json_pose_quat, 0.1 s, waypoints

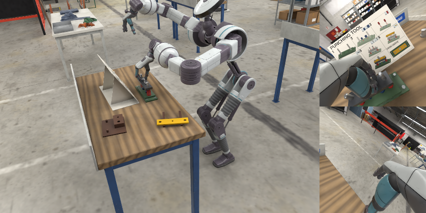R 592 -517 334, 1 1 -100, 31 -95 -1, 119, tips 21 -14 152, 30 130 154, 6 130 155. L 655 -29 112, 0 0 -100, -100 0 0, 13, tips 22 -42 153, 34 -76 154, 9 -75 154. Base. Camera 1108 1621 894, -27 -81 -52, -93 36 -8
{"right": {"position": [0.592, -0.517, 0.334], "rotation": [0.005, -0.987, -0.159, -0.004], "gripper": 0.119, "thumb": [0.021, -0.014, 0.152], "index": [0.030, 0.130, 0.154], "middle": [0.006, 0.130, 0.155]}, "left": {"position": [0.655, -0.029, 0.112], "rotation": [0.001, -0.706, 0.708, 0.001], "gripper": 0.013, "thumb": [0.022, -0.042, 0.153], "index": [0.034, -0.076, 0.154], "middle": [0.009, -0.075, 0.154]}, "base": [0.000, 0.000, 0.000]}

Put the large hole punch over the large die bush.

{"right": {"position": [0.592, -0.516, 0.334], "rotation": [0.006, -0.986, -0.165, -0.004]}, "left": {"position": [0.655, -0.029, 0.113], "rotation": [0.001, -0.705, 0.709, 0.002], "gripper": 0.015, "thumb": [0.022, -0.041, 0.152], "index": [0.034, -0.077, 0.154], "middle": [0.009, -0.076, 0.154]}, "base": [0.001, 0.000, 0.000]}
